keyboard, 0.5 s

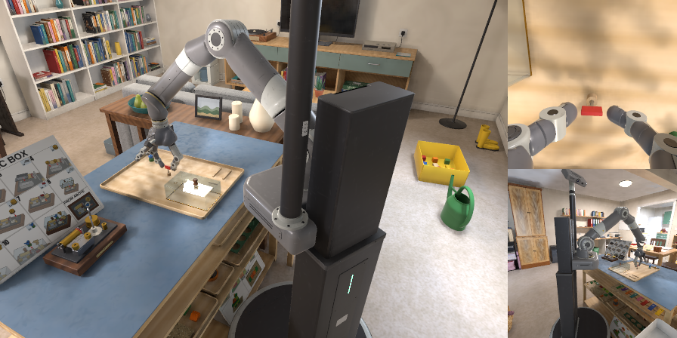R -356 709 1148, 0 100 0, -91 0 41, 35, tips 0 -30 176, 30 125 157, 0 28 178, -30 123 159. Base. Camera 1566, 0 54 84, 100 0 0

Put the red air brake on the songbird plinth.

> f3 x9 thumb 0 4 0 middle 0 -5 -1 ring 0 -1 1
